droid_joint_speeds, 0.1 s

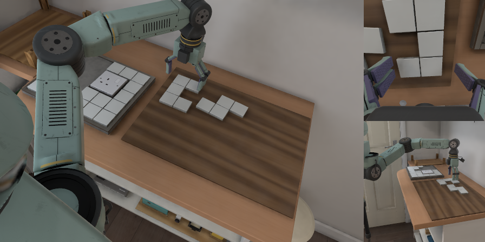R joints -52 109 91 80 71 92 -32, 795 106 40, 0 0 -100, -7 100 0, 113. Torso joints 577. Base. Camera 185 -197 644, 57 27 -77, 54 -84 11

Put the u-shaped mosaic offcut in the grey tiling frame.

[0.07, -0.03, 0.05, -0.04, 0.03, -0.04, -0.13, 0.06, 0.000, 0.000, 0.000, 0.00]
